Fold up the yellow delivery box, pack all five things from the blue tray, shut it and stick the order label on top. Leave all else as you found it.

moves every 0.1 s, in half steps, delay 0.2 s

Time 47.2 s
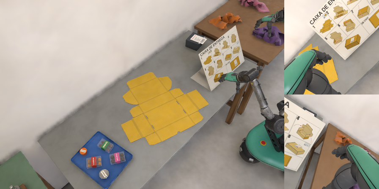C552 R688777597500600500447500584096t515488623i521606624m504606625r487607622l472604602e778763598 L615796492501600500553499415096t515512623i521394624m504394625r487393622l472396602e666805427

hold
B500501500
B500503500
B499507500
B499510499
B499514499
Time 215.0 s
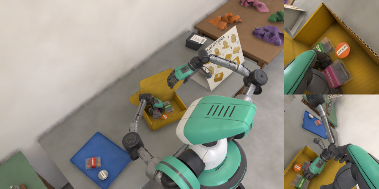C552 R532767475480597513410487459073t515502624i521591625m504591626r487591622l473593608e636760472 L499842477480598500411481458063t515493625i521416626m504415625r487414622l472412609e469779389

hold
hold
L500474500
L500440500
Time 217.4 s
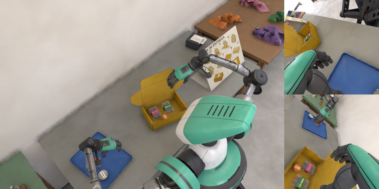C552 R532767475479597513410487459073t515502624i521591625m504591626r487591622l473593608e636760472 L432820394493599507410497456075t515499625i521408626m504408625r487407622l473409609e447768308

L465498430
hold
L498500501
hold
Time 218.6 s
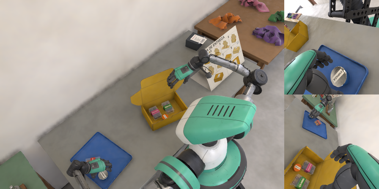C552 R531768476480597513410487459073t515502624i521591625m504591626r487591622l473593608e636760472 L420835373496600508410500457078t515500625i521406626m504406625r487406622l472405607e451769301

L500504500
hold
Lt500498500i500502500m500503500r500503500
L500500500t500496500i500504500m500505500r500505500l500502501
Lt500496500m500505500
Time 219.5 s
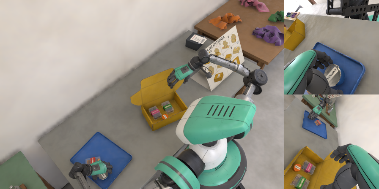C552 R532768475480597513410487459073t515502624i521591625m504591626r487591622l473593608e636760472 L420841373496600508410500457071t515496625i521410626m504411625r487410622l472407608e450770302

Lt500496500i500504500m500505500r500505500l500506500
Lt500496500i500504500m500505500r500505500l500506500
Lt500496500i500504500m500505500r500505500l500505500
Lt500496500i500505500m500505500r500505500l500505500
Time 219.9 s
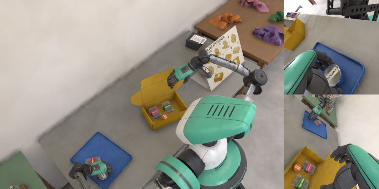C552 R532768475480597513410487459073t515502624i521591625m504591626r487591622l473593608e636760472 L420841373496600508410500457059t515491625i521416626m504418625r487417622l473414609e450770302

Lt500496500i500505500m500505500r500505500l500505500
Lt500496500i500505500m500505500r500505500l500505500
Lt500501500i500505500m500499500r500505500l500505500
Lt500497500i500501500m500501500l500504500
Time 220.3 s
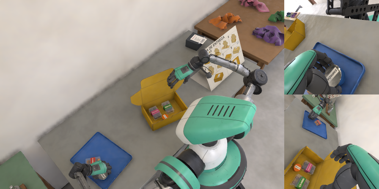C552 R532768475480597513410487459073t515502624i521591625m504591626r487591622l473593608e636760472 L420841373496600508410500457051t515488625i521420626m504423625r487423622l473420609e450770302

Lt500492499i500502499m500501499
Lt501490499i500502499m500503499
Li500504499m500503499r500501500l500502500
Li500505500m500504500
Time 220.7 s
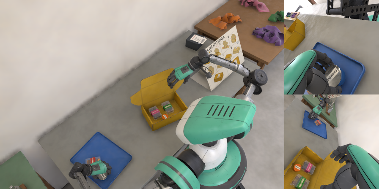C552 R532768475480597513410487459073t515502624i521591625m504591626r487591622l473593608e636760472 L420841373496600508410500457049t515487624i521422625m504424625r487428622l473426609e450770302

Lr500501500
Lt500493500
L500496500
L500482500
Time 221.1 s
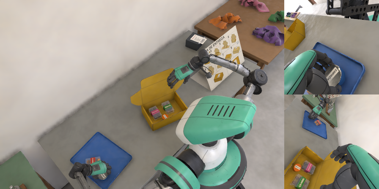C552 R532768475480597513410487459073t515502624i521591625m504591626r487591622l473593608e636760472 L420841373496600508410500457047t516486624i521422626m504424626r487429622l473427609e450770302

L500460500
L502432499
L505414504
L518428531500502500500
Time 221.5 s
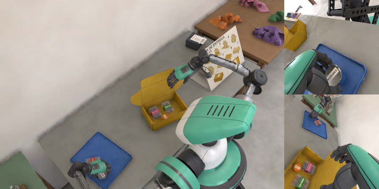C552 R531768476480597513410487459073t515502624i521591625m504591626r487591622l473593608e636760472 L420835373496600508410500457047t515486625i521423626m504424626r487429622l473428609e450769301

L534452561500504500500
L553474590499504498500
L566488603499504498500e479510552
L575490606e479508556
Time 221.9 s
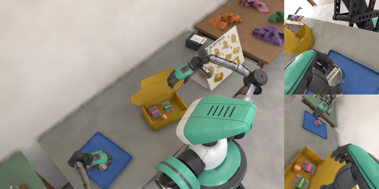C552 R532767475480597514410487459073t515502624i521591625m504591626r487591622l473593608e636760472 L426822382496600508409500459047t515486625i521423626m504424626r487429622l473428609e450767302

L580488603503502501500
L586486597
L588486593
L590484592e489506571
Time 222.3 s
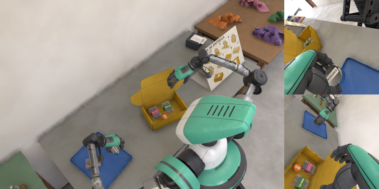C552 R532768476480597513410487459073t515502624i521591625m504591626r487591622l473593608e636760472 L442819405496600508408500461047t515486625i521423626m504424626r487429622l473428609e445769315

L592484591e492502576
L593484590500498500500e495502581
L592486591e501504587
L592488591502498499500e508504590
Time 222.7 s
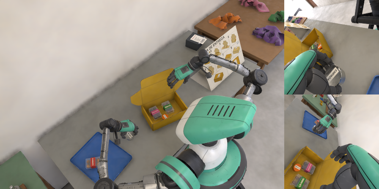C552 R532767476480597514410487459073t515502624i521591625m504591626r487591622l473593608e636760472 L462816425496600508408500461047t515486625i521423626m504424626r487429622l473428609e443771330

L591488594e515498595
L591494594503498501500e523498599
L589496595e531498601
L588500596502498499500e541498602
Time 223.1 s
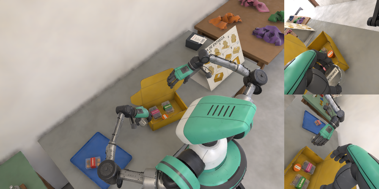C552 R532767475480597514410487459073t515502624i521591625m504591626r487591622l473593608e636760472 L482814446497600507409500459047t515486625i521423626m504424626r487429622l473428609e444771351

L584504598e553498601
L582506599e566498600
L582512599501498502500t499493499e577498598
L581518600e590498592
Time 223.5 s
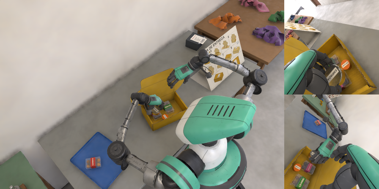C552 R531767476480597514410487459073t515502624i521591625m504591626r487591622l473593608e636761472 L501814467497600507409500459047t515486625i521423626m504424626r487429622l473428609e454770374

L574522593502498499500e593488583
L545512559e561484547
L513504520503498501500
hold
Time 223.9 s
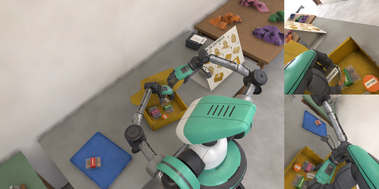C552 R532768476480597514410487459073t515502624i521591625m504591626r487591622l473593608e636760472 L517818485497600507409500458047t514486624i521423626m504424626r487429622l473428609e473769394

hold
hold
hold
hold
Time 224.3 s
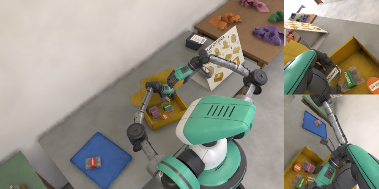C552 R531767475480597514410487459073t515502624i521591625m504591626r487591622l473593608e636760472 L519818488496600508410500457047t514486624i521423626m504424626r487429622l473428609e475768396

L498500501
hold
hold
hold
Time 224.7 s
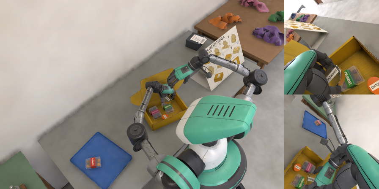C552 R532768476480597513410487459073t515502624i521591625m504591626r487591622l473593608e636760472 L519818488496600508410500457047t514486624i521423626m504424626r487429622l473428609e475768396

L502528499t501492499
L501556497
L501562497
L499552498
L500538500
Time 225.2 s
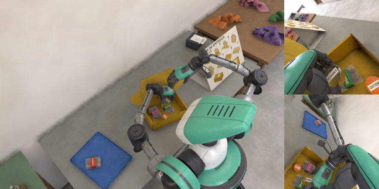C552 R532768476480597513410487459073t515502624i521591625m504591626r487591622l473593608e636760472 L519824488496600508410500457047t515486624i521423626m504424626r487429622l473428609e476771396

L502524499t501495500i499503500
L502512499t500498500i500501500m500501500
Lt500501500i500499500m500499500r500499500l500499500
Lt500501500m500498500r500498500l500498500
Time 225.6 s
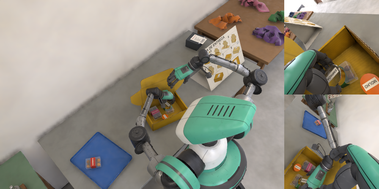C552 R532768476480597513410487459073t515502624i521591625m504591626r487591622l473593608e636760472 L519833488496600508410500457047t515486624i521423626m504424626r487429622l473428609e477776396

Lt500502500i500498500m500498500r500497500l500497500
Lt500502500i500497500m500497500r500497500l500497500
Lt500505500i500494500m500493500r500493500l500493500
Lt500506500i500492500m500490500r500487500l501488500
Lt500504500i500494500r500487500
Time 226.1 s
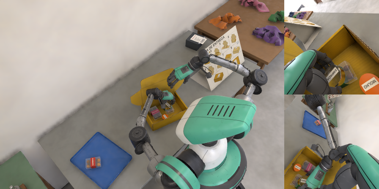C552 R532768476480597513410487459073t515502624i521591625m504591626r487591622l473593608e636760472 L519834488496600508410500457052t515489624i521420626m504422626r487427622l472425609e478776396

Lm500496500
Lm500499499
hold
hold
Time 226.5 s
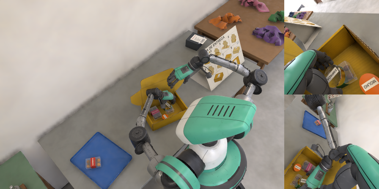C552 R532768476480597513410487459073t515502624i521591625m504591626r487591622l473593608e636760472 L519834488496600508410500457066t515494624i521413626m504413626r487413622l473413609e478776396

hold
hold
L499498498
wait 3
L500472500
L498444497e485468498
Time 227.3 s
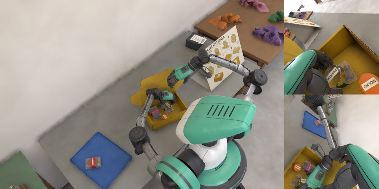C552 R532768476480597513410487459073t515502624i521591625m504591626r487591622l473593608e636760472 L519834487496600508410500457066t515494624i521413626m504412625r487412622l473413609e477776396

L485430484500494500500e463460483
L466430465500488500500l499497500e441462464
L437450443500478500500e419470436
L414476422500468500500t500501500m500499500r500499500l500500501e405480407
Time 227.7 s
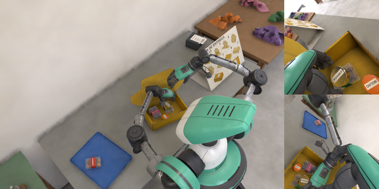C552 R532768476479597513410487459073t515502624i521591625m504591626r487591622l473593608e636761472 L517824486496600508411500455066t515494624i521413626m504412625r487412622l473413609e473771394

L403490412500464500500l500499500e410486393
L401494412499464498500i500499499e426486388
L401494416499464498500e442486390
L401496419500466500500t500501500i500498500m500499500r500499500e454488387
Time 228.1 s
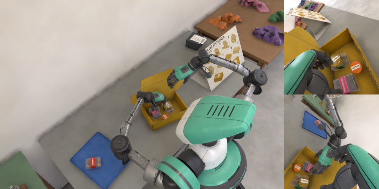C552 R531768476479597513410487459073t515502624i521591625m504591626r487591622l473593608e636761472 L500817471494600508422500437067t515494624i521413626m504412625r487412622l473411609e454766376

L399502420498466501500e466492391
L394502420497464499500t500501500r500499500l500498499e477492394
L394502423497466499500t500501500e486494397
L395502425500468500500t500501500m500499500r500499500e494496402
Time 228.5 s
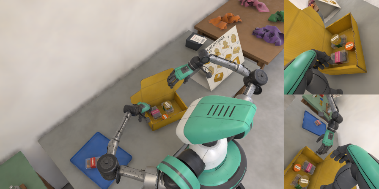C552 R532767476479597513410487459073t515502624i521591625m504591626r487591622l473593608e636760472 L478816453492600506441501419069t515495624i521411625m504411625r487411622l473410609e444763351

L397504424500468500500t500501500e502498406
L395506422498468501500t500501500i500499500m500499500r500499500l499496499e508498412
L397504421498468501500t500501500e513496420
L397506421497468499500t500501500m500499500r500499500e516498425
